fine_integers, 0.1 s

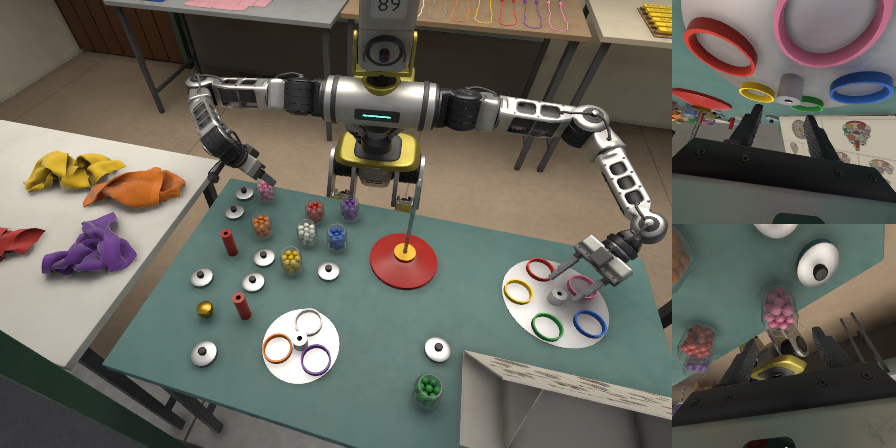R 200 -316 97, -42 26 -87, -53 -85 0, 76. L 423 492 62, 43 -63 -65, 83 56 0, 58. Base. Camera 967 53 832, -64 -13 -76, -18 98 -2
20046,-31577,9689,-27924,7938,7465,7600,42307,49174,6188,10833,20592,-5078,5777,0,0,0

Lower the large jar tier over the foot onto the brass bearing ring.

20049,-31577,9688,-27924,7939,7465,7600,42374,49101,5388,10841,20587,-5078,5777,-18,3,0
